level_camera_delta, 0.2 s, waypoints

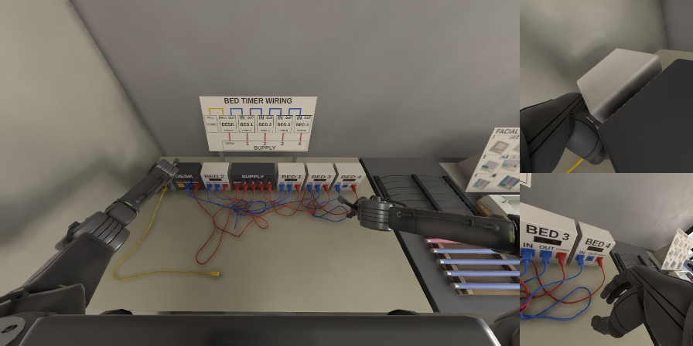R 330 571 289, -10 99 10, 71 0 71, 27, tips 12 20 104, 17 59 105, 4 59 105, -11 59 103, -23 61 92. L -438 658 458, 2 99 14, 99 0 -12, 25, tips 13 -21 104, 18 -58 105, 3 -59 105, -11 -57 102, -24 -58 92. Base. Head 0 50. Camera 703, 0 77 64, 100 0 0

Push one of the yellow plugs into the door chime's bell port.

R500500499500500500501t500499500i500500500m500500500r500500500l500500500 L500493498500500500504t500502500i500498500r500498500l500498500 B500500500 E500500
